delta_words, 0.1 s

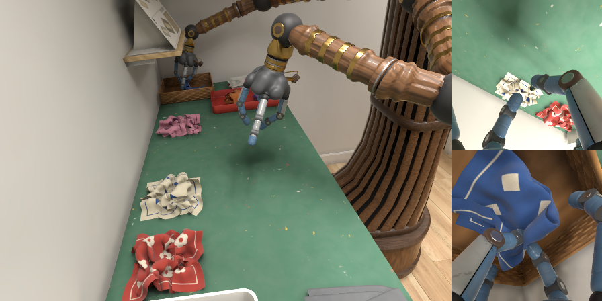R -312 564 1735, -33 94 -3, -94 -33 -8, 0, tips 0 -12 179, 93 0 179, 1 8 174, -93 0 179. L 48 425 840, -34 94 6, 93 34 -17, 26, tips 0 23 179, 146 0 157, 0 -23 179, -146 0 157. Base. Camera 644, -5 52 85, 99 10 0

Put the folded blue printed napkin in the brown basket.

R left 16 down 12 near 1 tipleft 1t500509495i500500500m500486490r500500500 L right 0 close 1t500500501m500499500 B500500500
